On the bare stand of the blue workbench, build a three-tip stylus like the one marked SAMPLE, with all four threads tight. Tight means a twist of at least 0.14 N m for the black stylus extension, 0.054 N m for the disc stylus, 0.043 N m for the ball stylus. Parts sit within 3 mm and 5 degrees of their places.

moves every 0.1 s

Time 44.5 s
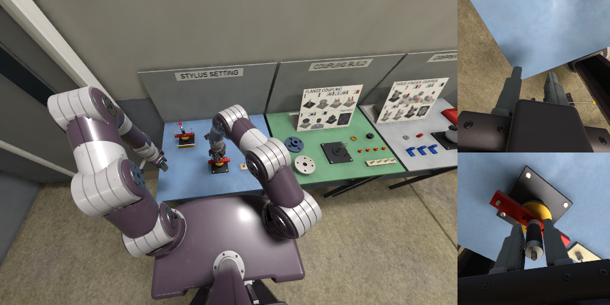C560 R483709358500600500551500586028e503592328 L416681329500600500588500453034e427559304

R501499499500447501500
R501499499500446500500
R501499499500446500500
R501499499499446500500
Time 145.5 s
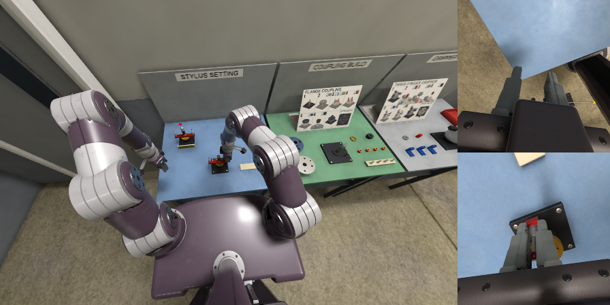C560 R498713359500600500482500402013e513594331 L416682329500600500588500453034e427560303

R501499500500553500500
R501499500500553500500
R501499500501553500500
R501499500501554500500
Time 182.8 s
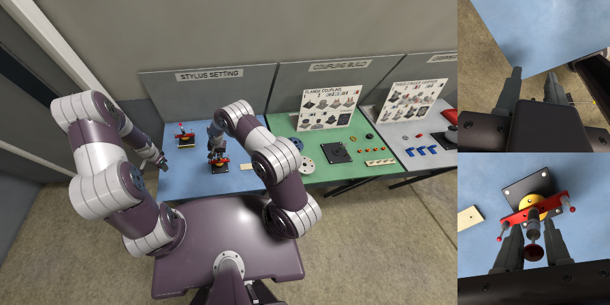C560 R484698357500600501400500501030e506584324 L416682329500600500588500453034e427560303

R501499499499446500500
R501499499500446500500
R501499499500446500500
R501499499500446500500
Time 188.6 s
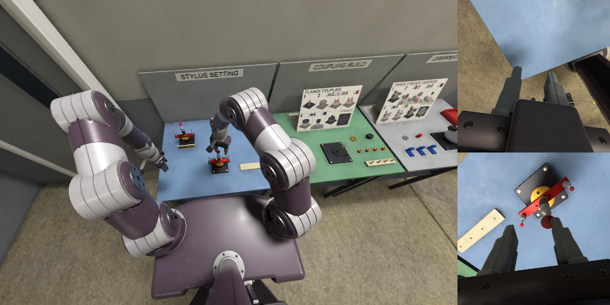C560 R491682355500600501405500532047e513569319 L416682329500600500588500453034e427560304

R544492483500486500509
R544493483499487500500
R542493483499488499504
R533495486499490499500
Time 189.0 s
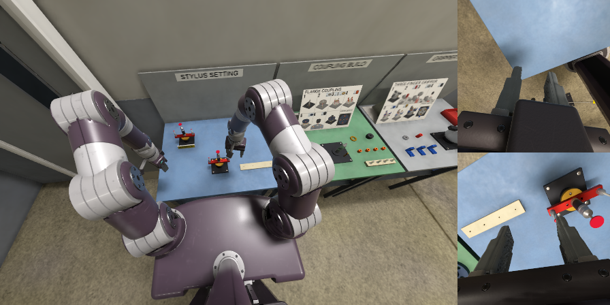C560 R509679348500600501401500512060e523561316 L416682329500600500588500453034e427560304

R523496490500493499500
R513498495
hold
hold
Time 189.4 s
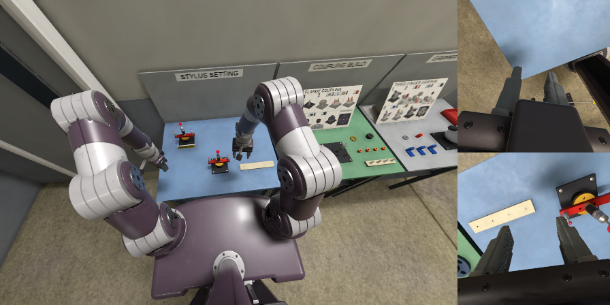C560 R515678346500600501400500505060e527559315 L416682329500600500588500453034e427560304

hold
R501499498500499500500
R501499498
hold
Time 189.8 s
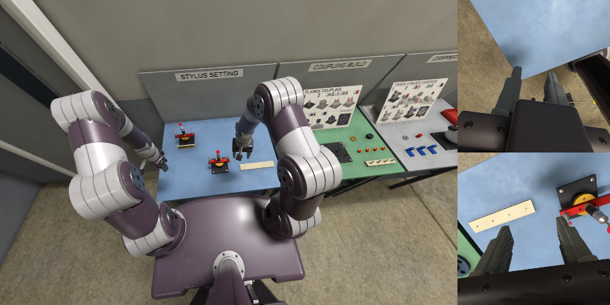C560 R515678346500600501400500505060e527559314 L416682329500600500588500453034e427560304

hold
hold
hold
hold
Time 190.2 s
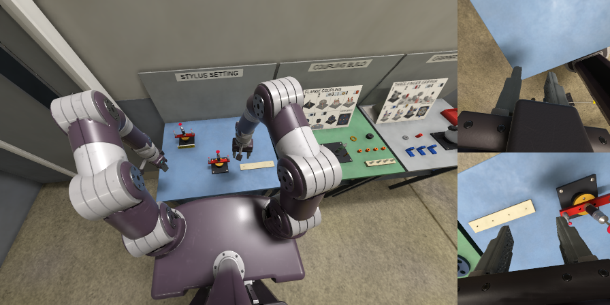C560 R515678346500600501400500505060e527559314 L416682329500600500588500453034e427560304

hold
hold
hold
hold
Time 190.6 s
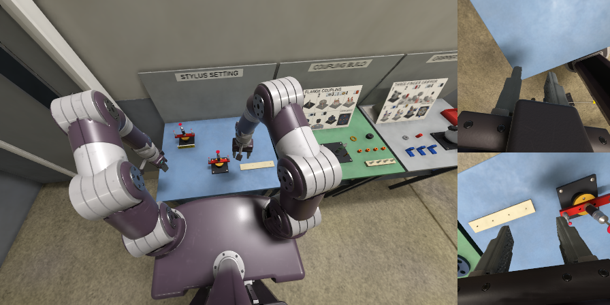C560 R515678346500600501400500505060e527559314 L416682329500600500588500453034e427560304

done
